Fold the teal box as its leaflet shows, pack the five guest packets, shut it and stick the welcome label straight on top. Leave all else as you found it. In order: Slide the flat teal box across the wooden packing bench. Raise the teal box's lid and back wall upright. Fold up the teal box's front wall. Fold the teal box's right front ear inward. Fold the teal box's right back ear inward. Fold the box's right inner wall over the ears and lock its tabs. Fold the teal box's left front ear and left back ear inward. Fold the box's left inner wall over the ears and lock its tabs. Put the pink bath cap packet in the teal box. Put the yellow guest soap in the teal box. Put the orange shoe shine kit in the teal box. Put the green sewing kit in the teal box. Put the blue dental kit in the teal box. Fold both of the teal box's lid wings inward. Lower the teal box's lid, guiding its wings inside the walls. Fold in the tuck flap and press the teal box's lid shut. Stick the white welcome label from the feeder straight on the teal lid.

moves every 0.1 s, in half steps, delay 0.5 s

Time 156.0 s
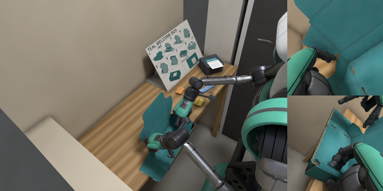C544 R526713415494600499434496425025t515528623i524567624m505569625r490541561l478540555e626673444 L494702372500600501581501442097t514519620i523397625m506394625r490460566l479461560e565680296

Lt500505497
Lt500505497
hold
L503504501498498501500
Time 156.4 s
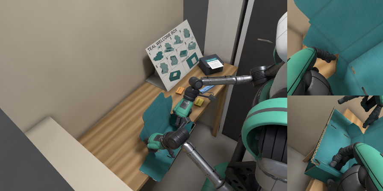C544 R526713415494600499434496425025t515528623i524567624m506569625r490541561l478540555e626673444 L494702372500600501581501442097t515521620i523397625m506394625r490460566l479461560e566680296

L507512501498494501500
Rt503513498 L509518500499494498500t500501499
Ri500499499 L506518499
L504518498500498500500
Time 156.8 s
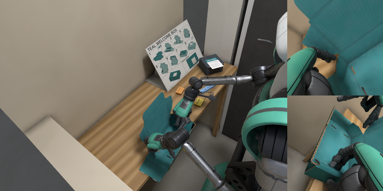C544 R526713415494600499434496425025t515528623i524567625m506568625r490541561l478540555e626673444 L494702372500600501581501442097t514529615i523397625m506394625r490460566l479461560e565680296

L502516499
Ri499499499 L500512500
hold
Rt503512497m500489496
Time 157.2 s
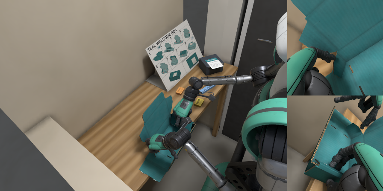C544 R526713415494600499434496425025t515528623i524567625m506568625r490541561l478540555e626673444 L495704372500600500583500444097t514530614i523397625m506394625r490460566l479461560e567680296

Ri500499500 Li501499500
Lm501502500
hold
Rt503512496
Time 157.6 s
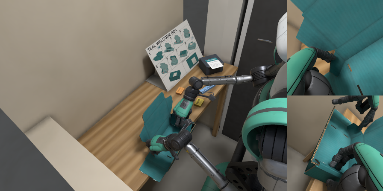C544 R526713415494600500434496425025t515528624i524567624m506569625r490541561l478540555e626673444 L496706372499600501583501445097t514531614i523396625m506393625r490460566l479461560e569680295

R504504498498498496500 L498508501i500501500m500501500
R504500498496494497500i500499500
R500494500496492497500 L500510500
R498490501496492500500i500499500 Li500502501
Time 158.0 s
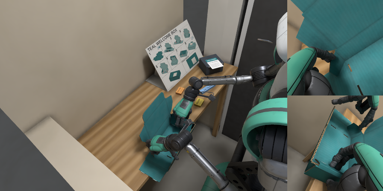C544 R526713415494600500434496425025t515528624i523567624m506569625r490541561l478540555e626673444 L496706372498600501583502445097t514531614i523395625m506393625r490460566l479461560e569680295

R497486499496492500500t500511497i500498500 L505510502498496496500i500503501
R499486498495492498500 L510512502499492498500i500504502
Rt499511497 L513512503499490498500m501502501
L513512503499490498500m501501501
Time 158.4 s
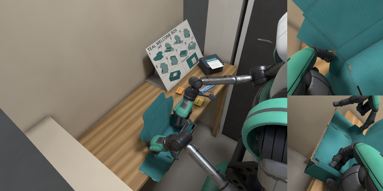C544 R527712414495600498436495424024t517529623i524567624m506568625r490541561l478540555e625673444 L495706372498600501583502445097t514531614i524394624m506392625r490460566l479461560e569680295

Rt498510497m499492496 L513512503500490500500i500505502
R498498501 L513514503498490501500m501501500e512498497
L514516502500490504500e507496488
Rt498510497i500498499m500493497 L512518501503492505500i500507502e509494482
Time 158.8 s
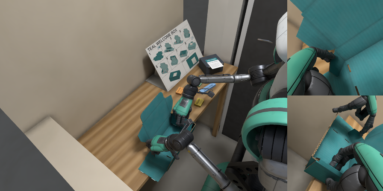C544 R527710414496600494440493420023t517529623i524567625m506567625r490541561l478540555e624672445 L496707373497600502585504448097t514531614i523393624m506392625r490460566l479461560e571680296

Rt498510498 L512520501504492507500i500508503m500501500e519496489
Rm501494498 L513518503504492507500e524496495
Rt498510498m501495498 L513520503502492508500e520496495
Rm501495499 L511518504503494505500i500509503m501500500e513496494
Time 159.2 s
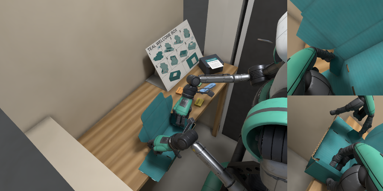C544 R527710414496600494440493420023t516529623i524567625m505566624r490541561l478540555e623672445 L498708373494600503589507454097t514531614i523392623m506392625r490460566l479461560e575680296

Rt498509497m500496499 L508516503501496502500e505498496
Lt500499501
Rm500497499
Ri499499500 Lt500498502m501499500
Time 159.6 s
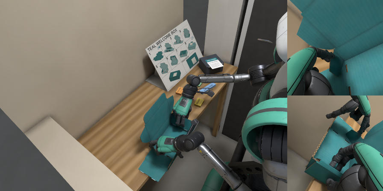C544 R527710414496600494440493420022t516529624i524566624m506566624r490541561l478540555e623672445 L500709374485599507590516460097t514531614i523393624m506392625r490460566l479461560e578679293

Rm500498500 Lt500499501i501508503
Lt500496502
Rt499508497i500499500m500499500 Lt501490505i500499500m500503501
Lt502484506
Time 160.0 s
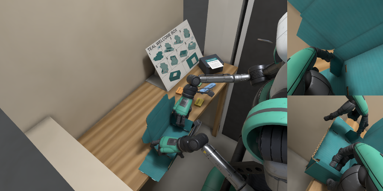C544 R527710414496600494440493420022t515529624i524566624m506566624r490541561l478540555e623672445 L501710374481598508590521463097t513530614i523393624m506392625r490460566l479461560e581678292

Rm500499500 Lt502486506
Rt500507498m500499500 Lt503492503i500503501
Lt504496502i499506502m501502500
Rt501506499m499500500 Lt502503499i499504501m501500499
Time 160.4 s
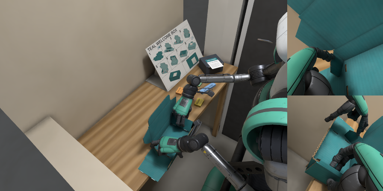C544 R527710414496600494440493420022t515529623i523567624m506566624r490541561l478540555e623672445 L501710374481598508590521463097t513525617i522395624m507391625r490460566l479461560e581678292

Rt501505499i501499500 Lm501498499
hold
Rt502504499m501500500 Lt501497501i499506502m501499500
Ri500498500m501501500 Lt501493502
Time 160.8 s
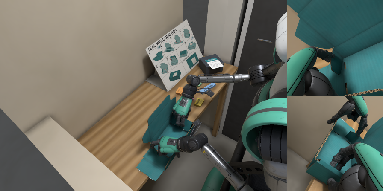C544 R527710414496600494440493420021t514530622i523567624m506567624r490541561l478540555e623672445 L501711375482598508590520462097t515514622i523392623m506392625r490460566l479461560e580678292

Rt502503500 Lt501492503m500501500
Lt501494502m500502500
Lt501498501i499504501
Rt501502499i499498499 Lt500501500i500501500
